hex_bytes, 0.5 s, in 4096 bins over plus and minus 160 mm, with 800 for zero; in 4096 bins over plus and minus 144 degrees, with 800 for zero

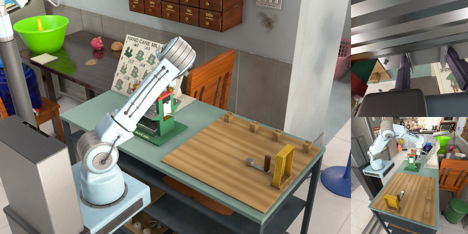R -50 812 1519, 0 100 0, -75 0 66, 51. Base. Camera 955, -1 52 86, 100 3 0

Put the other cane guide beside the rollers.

80080080080080080014B800800800
